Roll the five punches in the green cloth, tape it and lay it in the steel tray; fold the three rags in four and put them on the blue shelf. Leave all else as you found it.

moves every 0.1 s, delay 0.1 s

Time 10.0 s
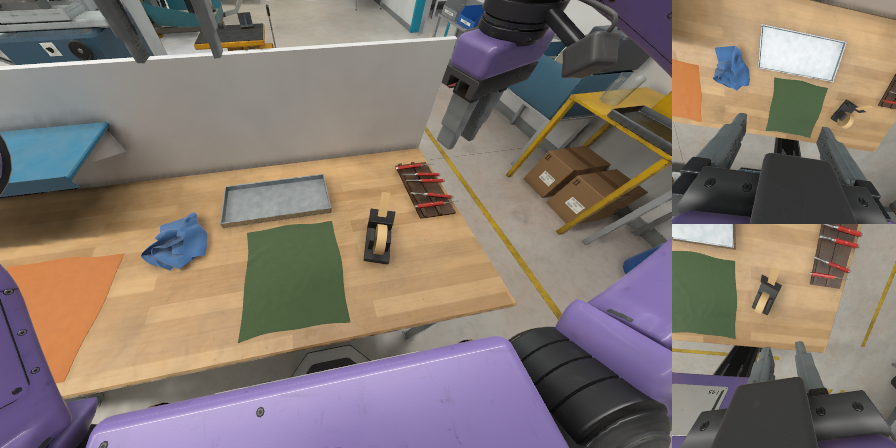C555 R548553328502600506585495553030e611535286 L443531347500600500598500518094e435516274 E490555

R520532519504477497500
R521533519504477497500
R521533519504476497500
R521533519504476497500
R520533519504476497500
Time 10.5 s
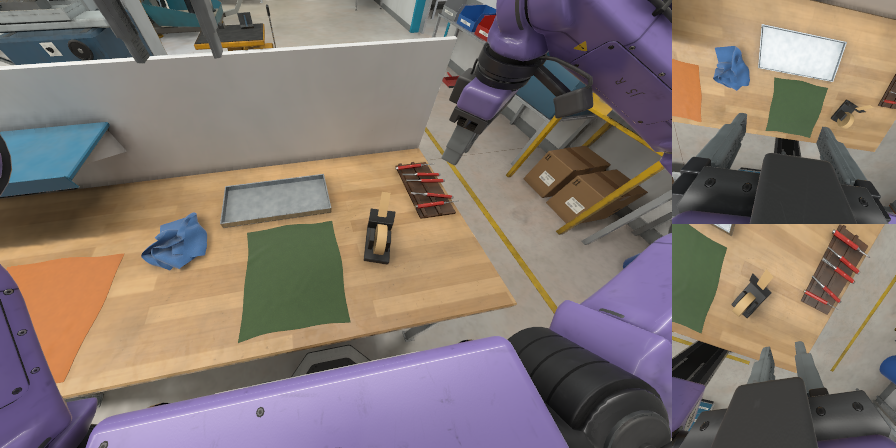C555 R555566336503599512563489577030e617548287 L443531347500600500598500518094e435516274 E490555

R520532519503477497500
R520532519503477497500
R520532519504476497500
R520533519504476498500
R520533519504476498500
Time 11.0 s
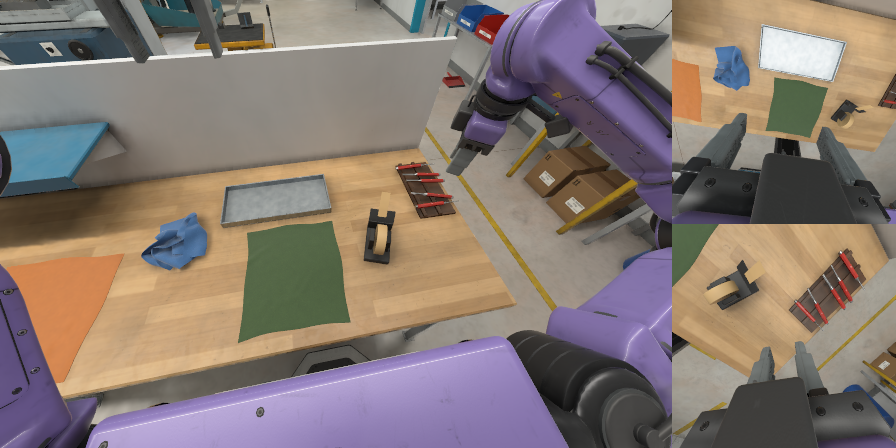C555 R563579343502598518536483592030e621559284 L443531347500600500598500518094e435516274 E490555

R520532519504476497500
R520532519504476497500
R520532519504476497500
R519532518504476497500
R517533518504477497500
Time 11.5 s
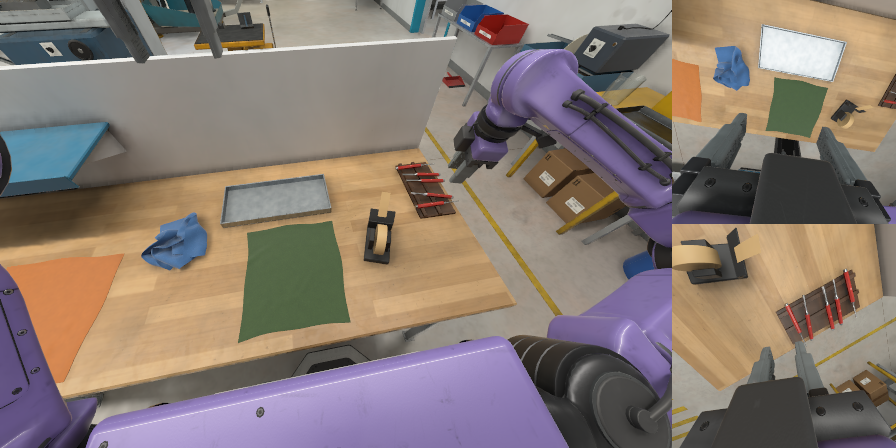C555 R572593352498597523501477597030e625565280 L443531347500600500598500518094e435516274 E490555

R514537517504479498500
R512542518503483499500
R508550518502489499500
R505555518
R502551515
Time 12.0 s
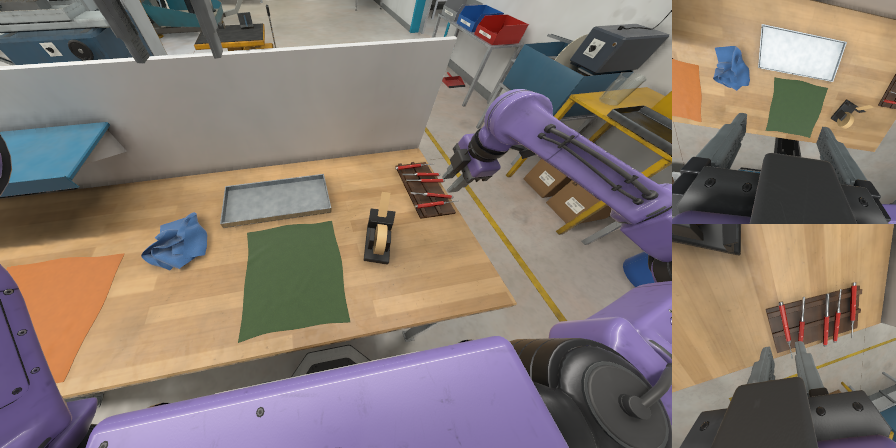C555 R575611359496597525483475595030e626569277 L443531347500600500598500518094e435516274 E490555

R499541511
R498526506
hold
R499505501
hold
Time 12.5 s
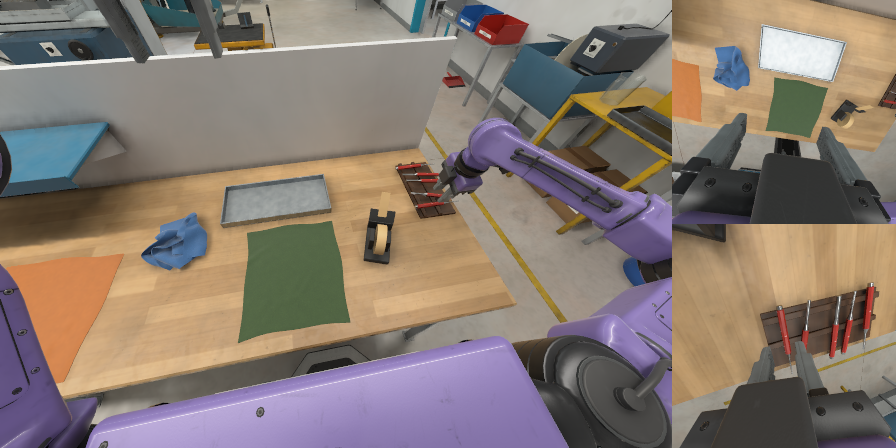C555 R575619361496597525483474595030e626570278 L443531347500600500598500518094e435516274 E490555

hold
R500500500
R500501500500500500496
R500504501
R500510502
R500517505500501500500
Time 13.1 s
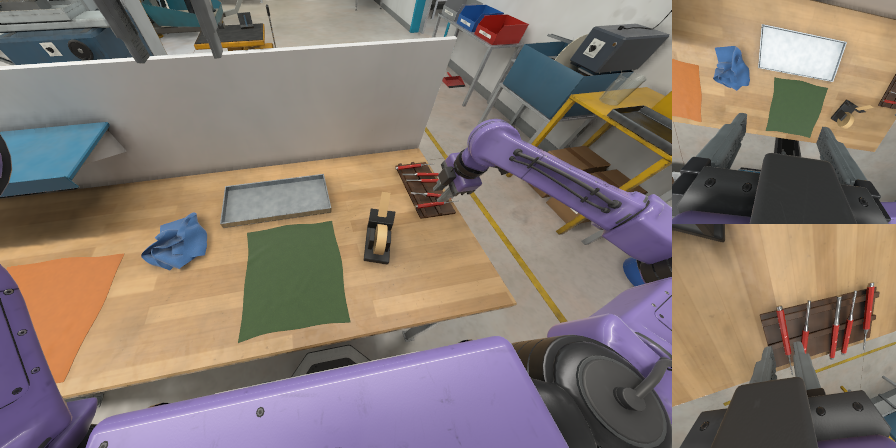C555 R575620361496597525483474595026e626570279 L443531347500600500598500518094e435516274 E490555

R500523506e497506505
R499527507e496507506
R499528507500501500500e496509505
R499529508
R499528507
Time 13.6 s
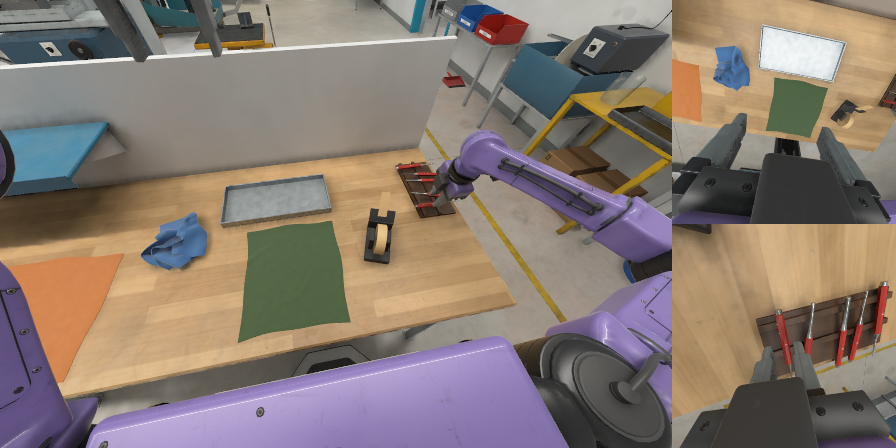C555 R575629364496597525484475595026e625573281 L443531347500600500598500518094e435517274 E490555

R499524506
R500519505
R499512503
hold
hold
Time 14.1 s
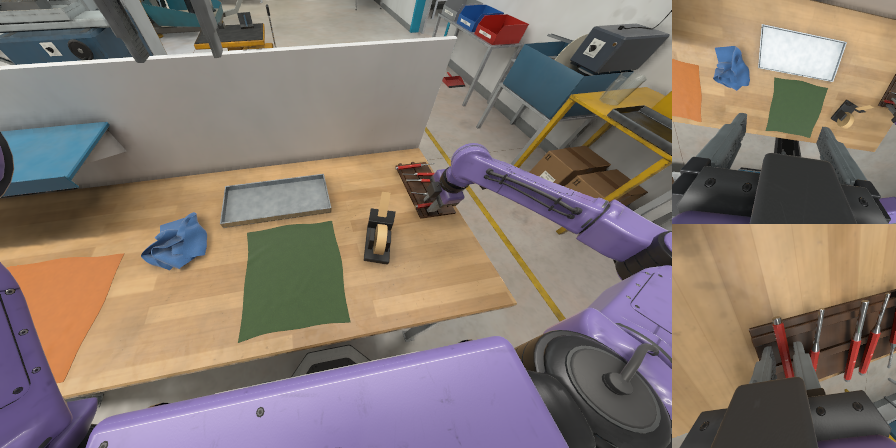C555 R575637366496597525484475595026e623574283 L443531347500600500598500518094e435517274 E490555

hold
hold
R500500500500501500474
hold
hold
hold
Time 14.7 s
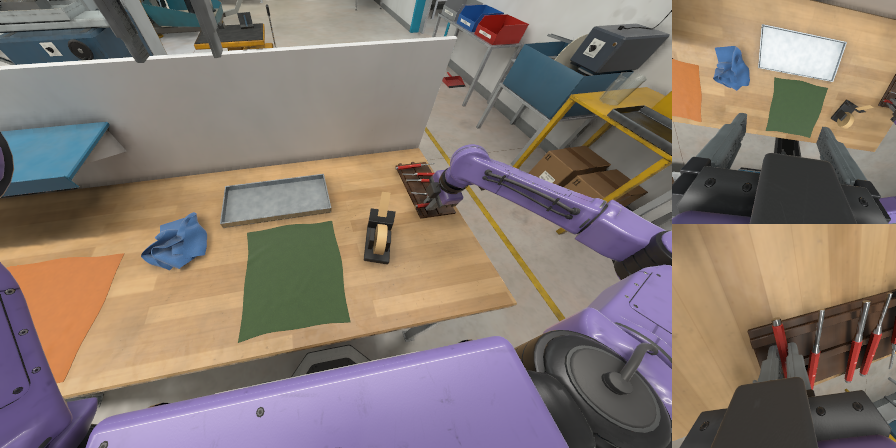C555 R575638366496597525485475596012e623574283 L443531347500600500598500518094e435517274 E490555

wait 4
R500492499
R500483499
R500467500501499500500
R500455500
R500443500
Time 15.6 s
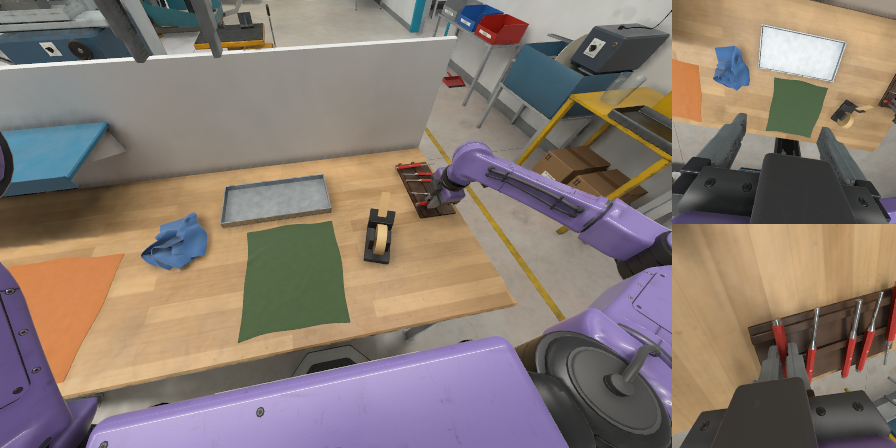C555 R575632366496597526484474595012e624573282 L443531347500600500598500518094e435517274 E490555

R498437499500499500500
R492434497500498501500
R484436494
R469447488e492490514
R455461483
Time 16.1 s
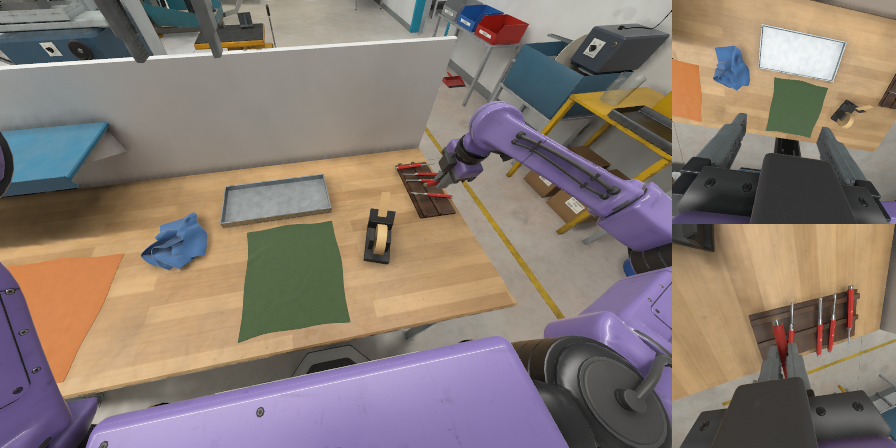C555 R572608365495596526483473595012e623568283 L443531347500600500598500518094e435517274 E490555

R444477479
R438488477
R436496476
R435499476e478494528
R435499476
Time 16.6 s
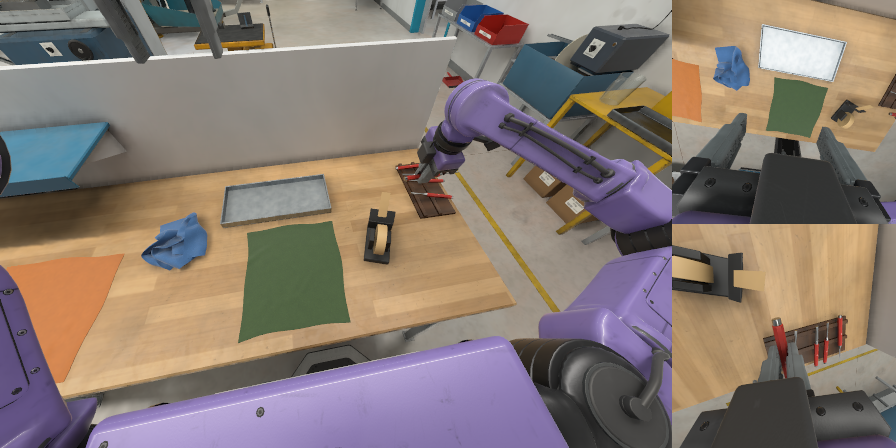C555 R551601357495596526483473595012e617565292 L443531347500600500598500518094e435516274 E490555

R435500475
R435499475
R435500475e463488531
R435499475e458488531
R435500475e454488530
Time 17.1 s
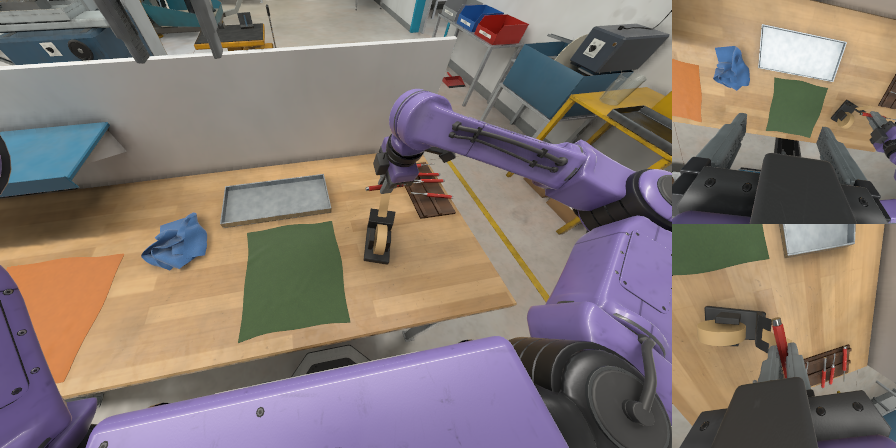C555 R523601346495596526483474595012e604560305 L443531347500600500598500518094e435516274 E490555

R435499475e450487528
R435499475e448486525
R435499475e445486522
R435500475e443485518
R435500476e440487515
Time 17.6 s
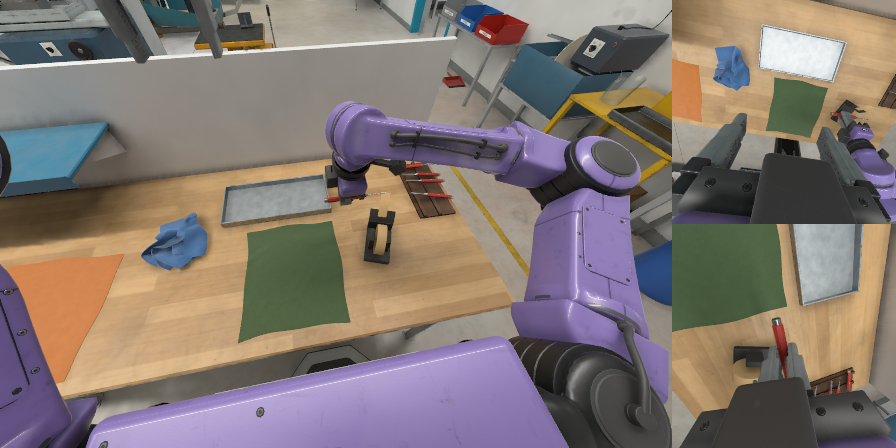C555 R500601338495597526483474595012e583555314 L443531347500600500598500518094e435516274 E490555

R435501476e438488511
R435504475e437493508
R436509476e438498505
R442520478e442506503
R449533481e450515502
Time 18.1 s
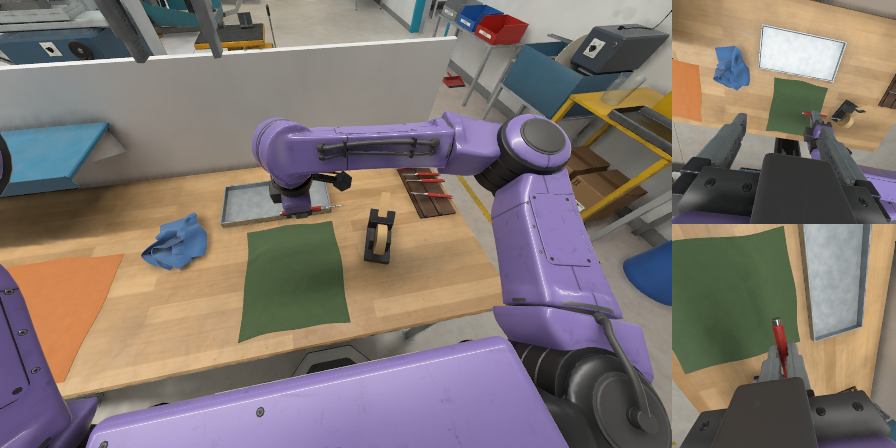C555 R473603328496597526483474595012e559552318 L443531347500600500598500518094e435516274 E490555

R464547486e462523502
R478558491e476530503
R490564497e487535504
R496564499e494537504
R499555500e497533503
